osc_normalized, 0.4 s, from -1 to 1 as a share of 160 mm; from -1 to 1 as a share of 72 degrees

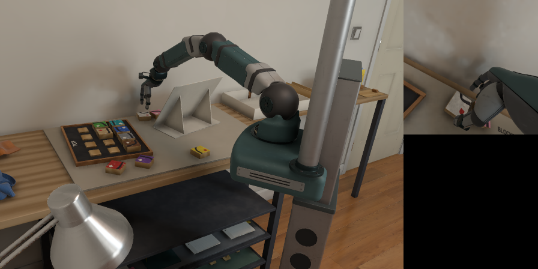R 711 -391 82, 5 17 -98, 70 -71 -9, 45, tips 15 6 124, 16 87 125, 6 44 74. Base. Camera -82 1109 708, 29 -86 -41, -93 -35 8

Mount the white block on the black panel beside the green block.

[0.008, -0.014, -0.094, 0.000, 0.000, 0.000, 0.07, 0.000, 0.000, 0.000, 0.000, 0.000, 0.000, 0.000, 0.000, 0.000, 0.000, 0.000, 0.000]
